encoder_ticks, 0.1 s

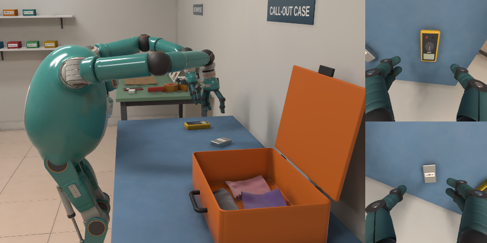R joints 102 46 -79 72 -90 81 108, 615 -140 980, 18 0 -98, -49 86 -9, 81, tips 0 -50 146, 12 49 147, -12 49 147. L joints 105 54 -88 86 -86 74 149, 575 157 962, 18 0 -98, -8 100 -2, 101, tips 0 60 146, 12 -59 147, -12 -59 147. Torso joints 465. Base. Camera 228 -1871 1419, 13 95 -27, 99 -14 -1
3210,2570,1150,2864,1026,2972,3276,81,0,-50,146,12,49,147,-12,49,147,3243,2658,1046,3024,1068,2890,3747,101,0,60,146,12,-59,147,-12,-59,147,465,0,0,2048

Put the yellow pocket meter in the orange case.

3177,2528,1137,2816,1003,2933,3252,72,0,-45,146,12,46,147,-12,46,147,3207,2645,1034,3012,1041,2857,3751,91,0,55,146,12,-55,147,-12,-55,147,465,0,0,2048
